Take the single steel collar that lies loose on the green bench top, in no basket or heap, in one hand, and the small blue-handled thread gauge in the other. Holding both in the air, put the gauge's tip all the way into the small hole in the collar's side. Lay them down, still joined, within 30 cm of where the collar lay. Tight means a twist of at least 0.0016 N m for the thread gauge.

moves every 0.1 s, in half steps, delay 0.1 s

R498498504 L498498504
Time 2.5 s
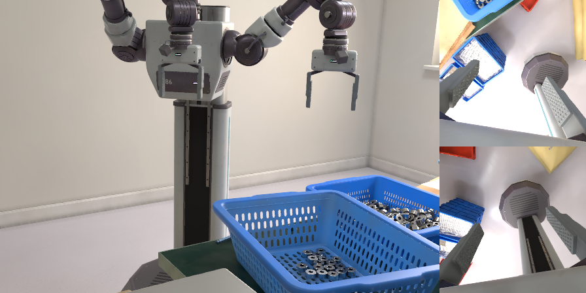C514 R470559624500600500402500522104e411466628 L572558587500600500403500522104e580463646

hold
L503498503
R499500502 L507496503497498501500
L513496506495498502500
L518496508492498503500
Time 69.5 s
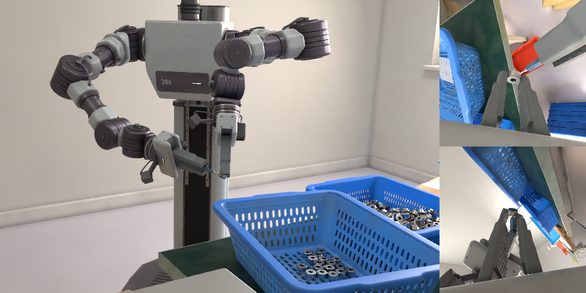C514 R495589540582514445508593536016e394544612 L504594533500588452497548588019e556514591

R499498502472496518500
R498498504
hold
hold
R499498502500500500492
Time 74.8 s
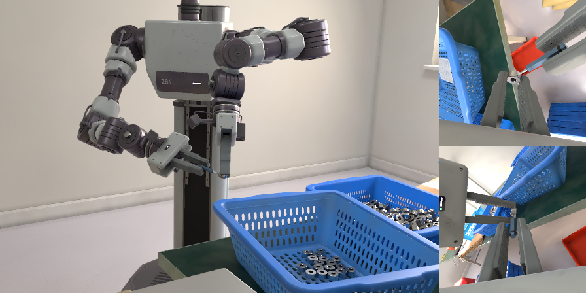C514 R496589540582514445445543429016e405587633 L504594533500588452497548588019e556514591

R499498502394482572500
R499498502394482572500e467460477
R497498501394482572500
R498498504393482571500
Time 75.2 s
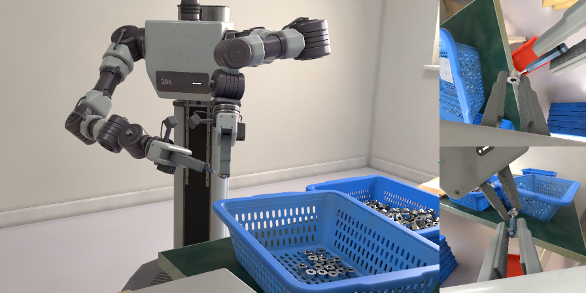C514 R496589540582514445455458421016e398580629 L504594533500588452497548588019e556514591

R498498504393482571500
R498498504394482572500
R499496502394482572500
R499496502393482571500
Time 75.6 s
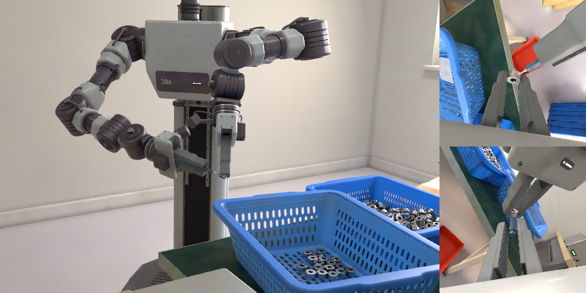C514 R495589540582514445498404473016e393573625 L504594533500588452497548588019e556514591

R498498504395484570500e491454476
R498498504394484572500
R499498502394482572500
R499498502394482572500
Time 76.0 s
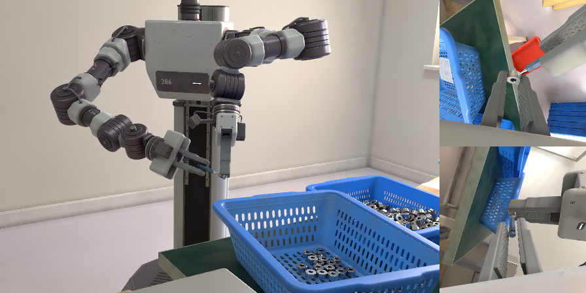C514 R496589540582514445544422545016e390564621 L504594533500588452497548588019e556514591

R499498502395482570500
R498498504394482572500
R498498504394482572500
R498496504394482572500
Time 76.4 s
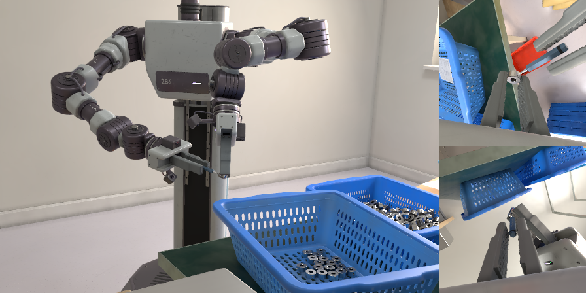C514 R495589540582514445556500583016e391555617 L504594533500588452497548588019e556514591

R499498502393482571500e522456479
R499498502395482570500
R499498502394482572500
R499498502401484566500
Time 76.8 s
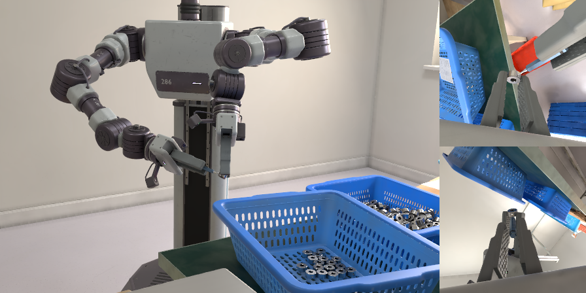C514 R495589540582514445526577558016e394546613 L504594533500588452497548588019e556514591

R499498502435490544500
hold
hold
R498498504500500500500
